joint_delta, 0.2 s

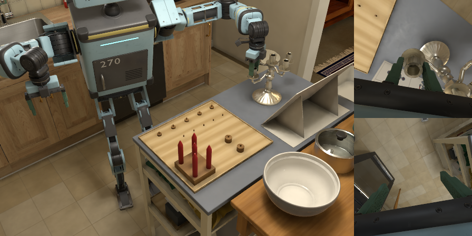R joints 137 72 -98 121 -73 100 -130, 378 -346 290, 0 0 -100, 0 100 0, 110. L joints 70 95 -47 103 94 -92 42, 360 567 205, 0 0 -100, -53 84 0, 39. Torso joints 459. Base. Camera 1551 -259 1077, -73 26 -63, 37 93 -4

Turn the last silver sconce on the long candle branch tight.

L490500509499501500779500 B500500500
